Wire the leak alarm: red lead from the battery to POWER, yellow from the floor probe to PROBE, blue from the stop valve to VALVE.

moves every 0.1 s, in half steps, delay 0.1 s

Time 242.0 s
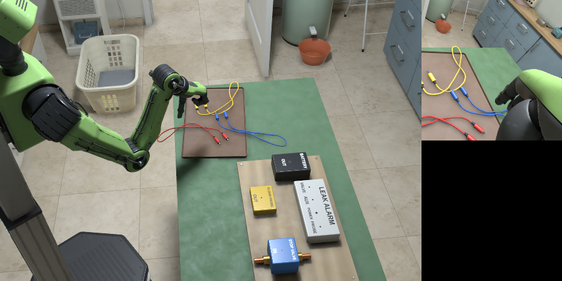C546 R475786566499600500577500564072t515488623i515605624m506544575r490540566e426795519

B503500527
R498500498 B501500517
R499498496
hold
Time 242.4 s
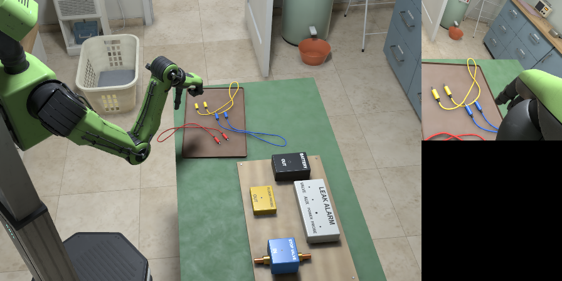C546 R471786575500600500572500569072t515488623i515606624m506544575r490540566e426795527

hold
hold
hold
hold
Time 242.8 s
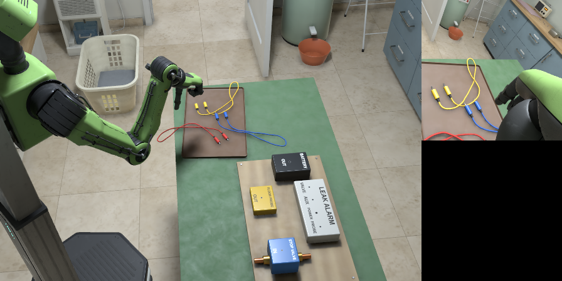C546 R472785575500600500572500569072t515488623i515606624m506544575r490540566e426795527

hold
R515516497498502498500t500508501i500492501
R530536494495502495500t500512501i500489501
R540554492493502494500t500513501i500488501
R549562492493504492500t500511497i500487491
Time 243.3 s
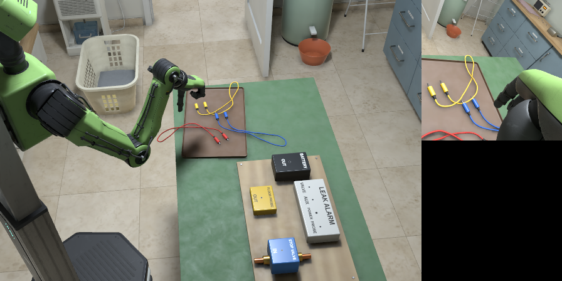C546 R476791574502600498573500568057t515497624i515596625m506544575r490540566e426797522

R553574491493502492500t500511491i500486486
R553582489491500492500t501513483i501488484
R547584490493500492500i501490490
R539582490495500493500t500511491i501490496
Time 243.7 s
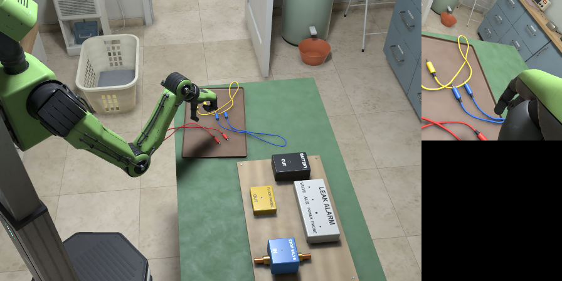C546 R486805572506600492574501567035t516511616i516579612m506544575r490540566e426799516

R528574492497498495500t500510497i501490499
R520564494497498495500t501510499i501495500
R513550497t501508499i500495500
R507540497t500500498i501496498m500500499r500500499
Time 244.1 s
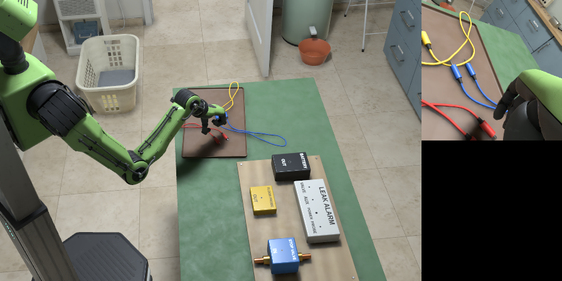C546 R493821571510599489573500568017t517524607i517568608m506544574r490540566e425801510

R502522498t499496500i500498500m501500500r500500499
Rt500500501m501500500r500500501
Rt501502501m500500501r500500501
Rt501504500m499500500
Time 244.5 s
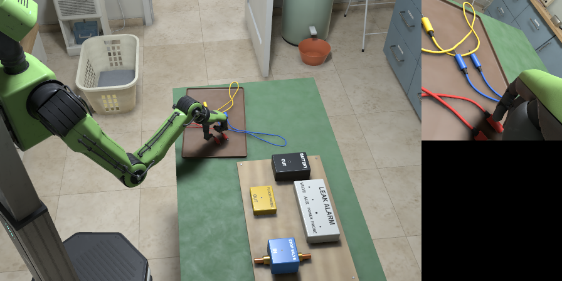C546 R494827570510599489573500568015t516524606i517566607m507544574r490540566e424802509

R500502500t500506498i501493498m499500499r500500498
R498512498502504502500t500503499i500497499m500500499r500500499
R497522495503506503500t500507497i501493497m500500498r500500497
R497526495t500498501i499503501m500500501r500500501
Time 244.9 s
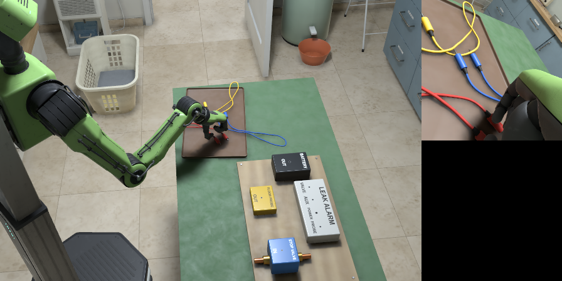C546 R494828570509599490574500567007t517530606i518562607m506543573r490540565e423802508

R497524497502502502500
R497518497i499505502
R497512497
R495510497
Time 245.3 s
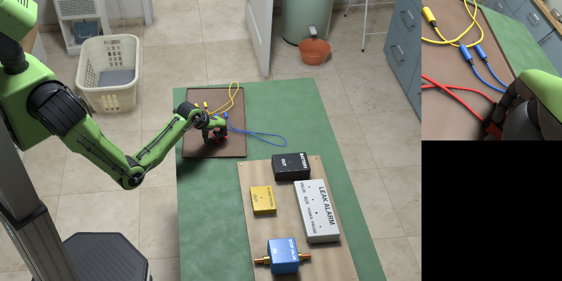C546 R493833569508599491576500566010t517529606i517565608m506543574r490540566e422803507

R495508497
R497508497
R498506500
hold
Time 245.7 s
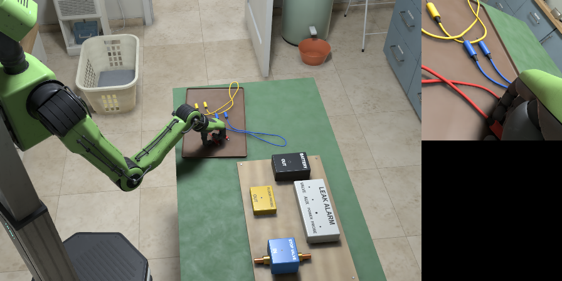C546 R492834569508599491575500566011t517528606i517565608m506543574r490540566e421804506

hold
hold
R498502500t500502500i500499501
R498498500498498500500t500502499i500498500
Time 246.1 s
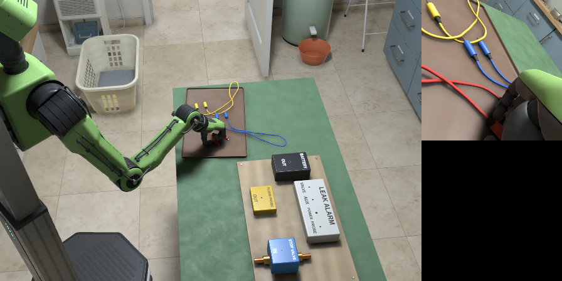C546 R492835569508599491575500566011t517528606i518565607m506543574r490540566e420804506

R500498500493486494500t501509497i501492497m500500498r500500498
R500498502488476487500t502516492i503485492m500500497r500500497
R500498502487470485500t503520489i504482489m500500497r500500497
R500500502485470485500t502515492i503487493m500500497r500500497
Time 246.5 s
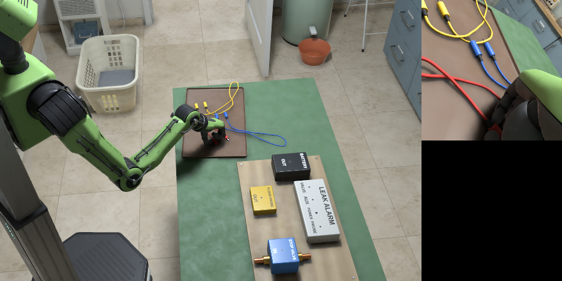C546 R492834568513598487569500573001t518535604i519559605m506543572r490540564e420804506

R500500500487470483500t501511495i502490496m500500497r500500497
R500500500488472481500t500506497i501495499m500500497r500500497
R498500500490472481500t499501498i500498500m500500497r500500497
R498500502490472479500t499499499i500501500m500500497r500501497
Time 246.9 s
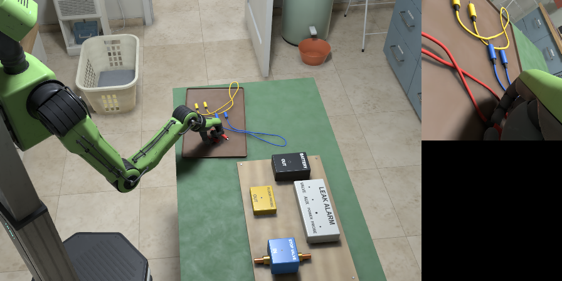C546 R493834568530594482551500586000t519537605i519559606m506543568r490540561e418805505

R500500500490472478500t499498500i500502501m500500497
R500500500491474476500i500500501m500501499r500502499
R498500502493476476500t500501501i500498501m500501501r500501501
R498500502493476474500i500498500r500500502
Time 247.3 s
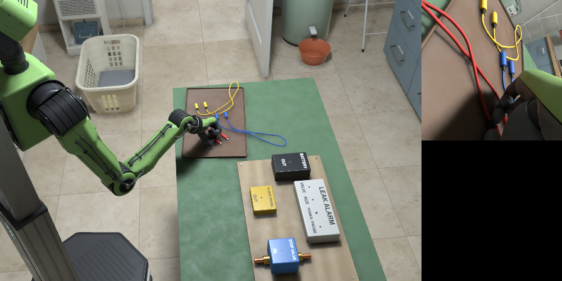C546 R493834569549586483532500595002t518534605i519560607m506544565r490542558e414806503

R498498500494476472500m500500502
R498500500493480474500
R498502500497488483500m500500502r500500501
Rm500500502r500499502
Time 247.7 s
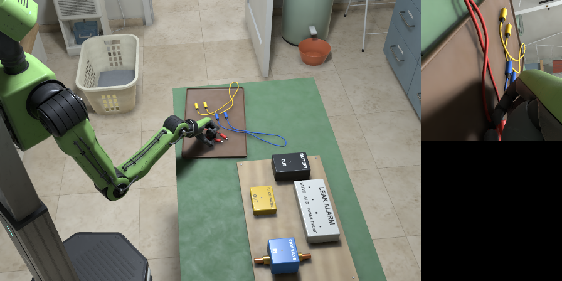C546 R493833569567574489515500599001t518535606i518559607m506544567r490542560e409808499

R500502500m500500502
Rt499500500m500500502r500499502
Ri499500500m500500502r500500502
Rm500500502r500500502
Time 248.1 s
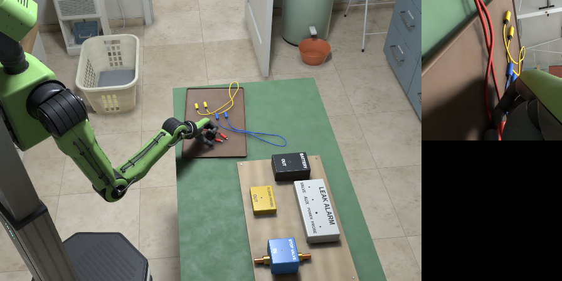C546 R493833569569572490514500599001t518535606i518559607m506544569r490541562e408808499

Ri500499500m500500502r500500502
Rt501504498i501496498m500500501r500500501
Rt501507497i501493497m500500498r500501498
Rt502510495i502491495m500500497r500500497
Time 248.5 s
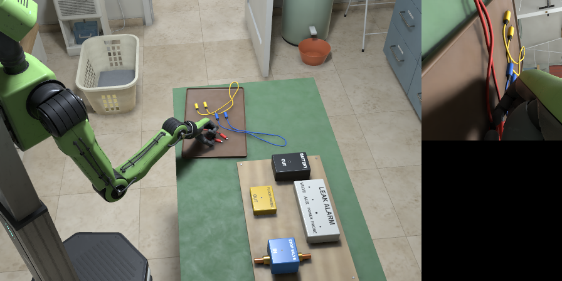C546 R493833569569572490514500599001t517535606i518559607m506544572r490540564e408808499

Rm500500497r500500497
Rm500500497r500500497
Rt501510495m500500497
Rm500500497r500501497
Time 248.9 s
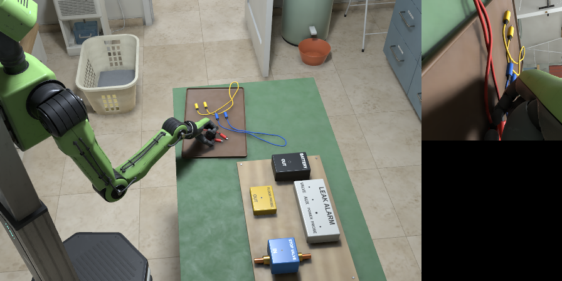C546 R493833569569572490514500599001t517536606i519559607m506544568r490541560e408808499

Rm500500497
hold
Rm500501498r500501498
hold
hold
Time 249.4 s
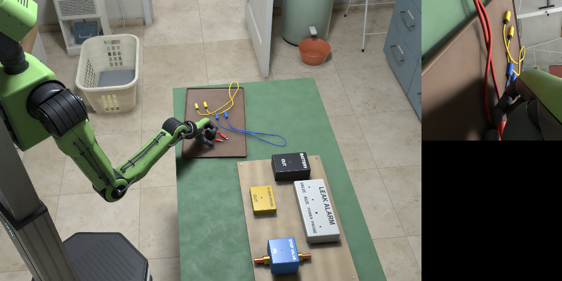C546 R493833569569572490514500599001t517536606i519559607m506545563r490543556e408808499

R500496500t502511494i501490495
R500490500t502513493i502488494
R502482502t502510495i502491496m500500499r500501500
R500478502
R500474500t502510494
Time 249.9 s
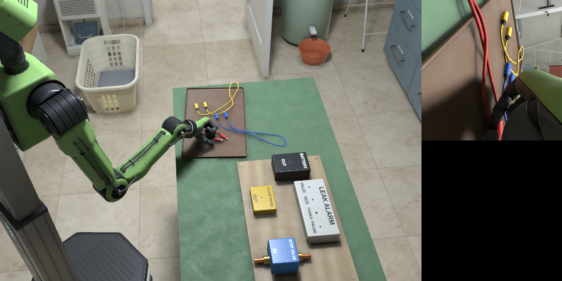C546 R493831569569572490514500599001t517536606i520559608m506545563r490543556e409808499

R500474500
hold
R500496500
R500498500
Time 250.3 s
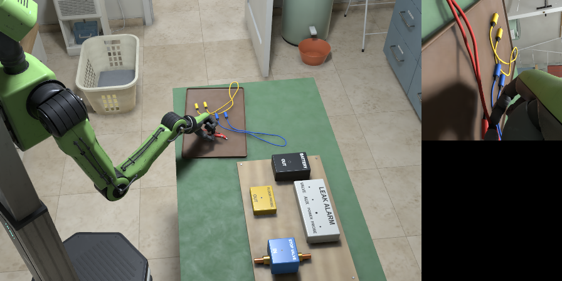C546 R493827569569572490514500599001t518536606i520559608m506545562r490544556e409808500

hold
R500500500500500500500
R500500500
R502492498
R504480499
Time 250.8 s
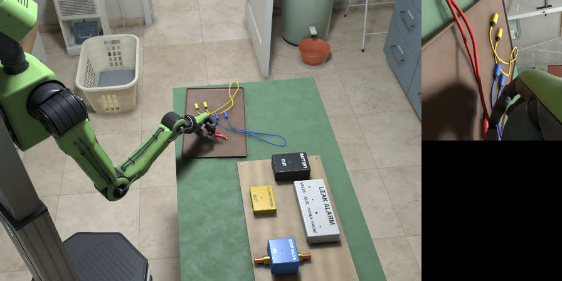C546 R493827569569572490514500599001t518536606i520559608m506545562r490544556e410808500

R509468494502504502500
R519458486505512505500
R529456480511518506500
R535460479514524509500
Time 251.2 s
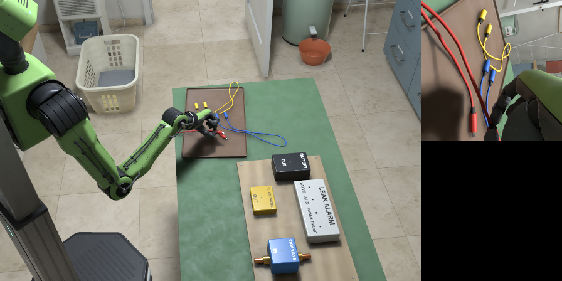C546 R496820567567573488519499598001t518536606i520559608m506545562r490544556e413807500

R536466477518528512500
R533470478520530512500
R531474478522530513500
R533476478522530511500
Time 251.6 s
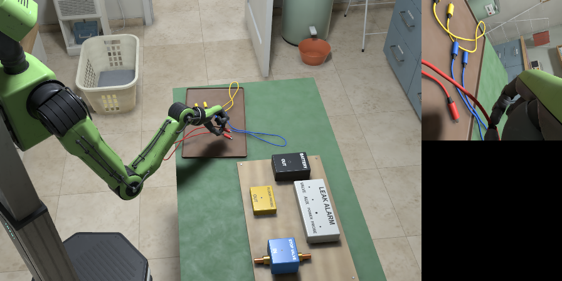C546 R503813563558580486538489592001t518536606i520559608m506545562r490544556e422804497

R531480478520528510500
R529482480521528508500
R529484480523528509500
R529486480523528509500
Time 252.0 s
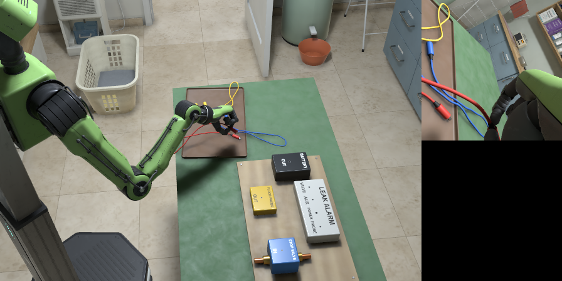C546 R509809558548587488558478578001t518536606i520559608m506545562r490544556e429801494

R529486480523528509500
R528486482525528507500
R526486481525526507500
R526488481525526507500
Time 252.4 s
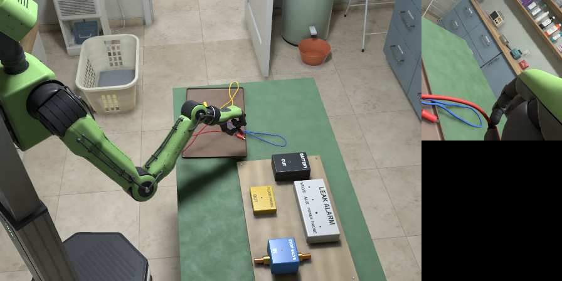C546 R515806554540591495575470559001t518536606i520559608m506545562r490544556e434798491

R527488479525526507500
R527488479525526505500
R526488481525526505500
R526490481527526506500
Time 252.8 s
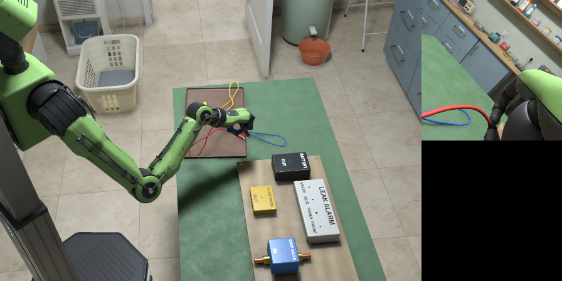C546 R521803550535593506586465537001t518536606i520559608m506545562r490544556e438796487

R528490482527526506500
R528492482525526505500
R529492480528524504500
R527492479528524504500
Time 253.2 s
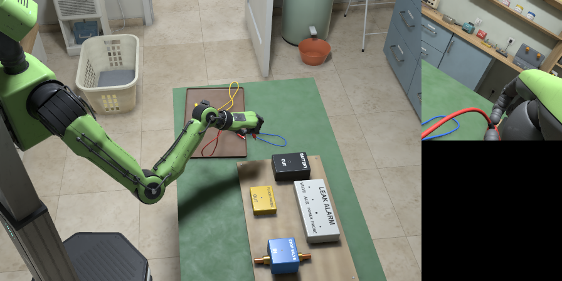C546 R527801547533593518593465512001t518536606i520559608m506545562r490544556e441793484

R527492479528524504500
R529492480528524504500
R529492480528524504500
R531494478528524504500
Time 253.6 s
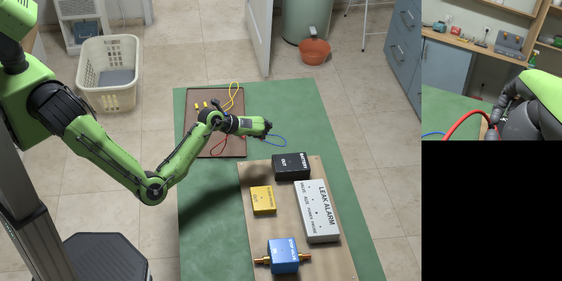C546 R533800543535588532594468487001t518536606i520559608m506545562r490544556e444791480

R531496478528524504500
R532496476528524502500
R534496476530524502500
R536498475530524502500
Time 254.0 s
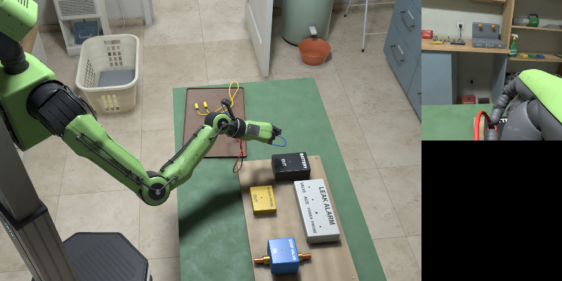C546 R540799539539581544590476464001t518536606i520559608m506545562r490544556e446788478

R541500472528522502500
R543504470529522500500
R545512469522518501500
R545522469510510500500
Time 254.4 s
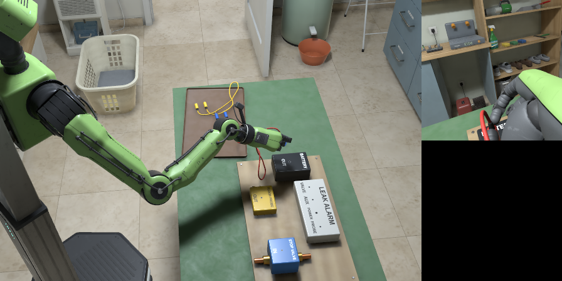C546 R550799533547569555582489444001t518536606i520559608m506545562r490544556e449785477

R536526475502504498500
R522530484t501513493i500488493
R508524490t501512494i500489494
R501510496t501510494i502490494
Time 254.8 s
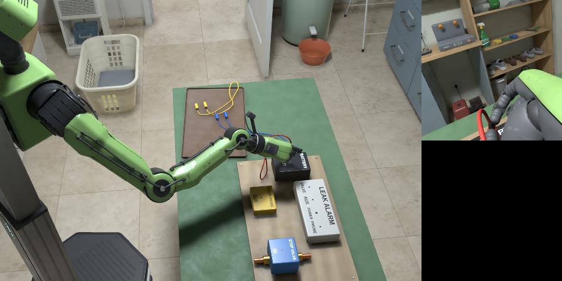C546 R557805529549568555580490441001t518536606i518559608m506545562r490544556e450785478

Rt501511494
R500500500i502490495
hold
R500500500500500500500
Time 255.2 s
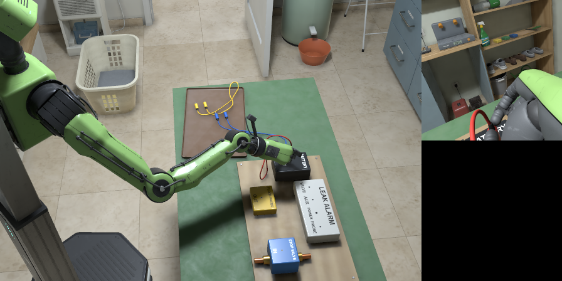C546 R557806529549568555580490441001t518536607i518559608m506545562r490544556e450785478

R500504500
R498514502502500502500
R498520502
R498516502
